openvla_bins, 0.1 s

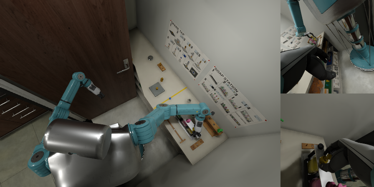R 425 276 1149, 1 38 93, -22 90 -37, 32, tips 14 23 125, 24 70 126, 6 70 126. L -329 13 1172, 5 36 93, -88 -43 21, 45, tips 16 -17 125, 24 -76 126, 6 -77 126. Base. Camera 2169, -2 -34 -94

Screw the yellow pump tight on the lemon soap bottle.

128 128 128 127 118 101 83 128 128 128 128 128 128 128 128 128 128 128 128 128 128 128 118 128 128 128 128 128 128 128 128 128 128 128 128
